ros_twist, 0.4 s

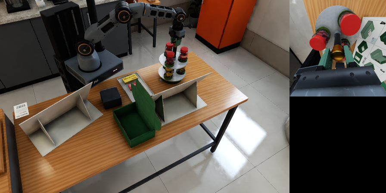R 413 472 1105, 0 -1 -100, 99 -11 0, 35. Base. Camera 1117 -543 1864, -48 49 -73, 71 70 0

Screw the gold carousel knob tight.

twist: {linear: {x: 0.001, y: 0.001, z: 0.000}, angular: {x: 0.01, y: -0.01, z: -0.59}}
gripper: {position: 0.025}
cmd_vel: {linear: {x: 0.000, y: 0.000}, angular: {z: 0.000}}
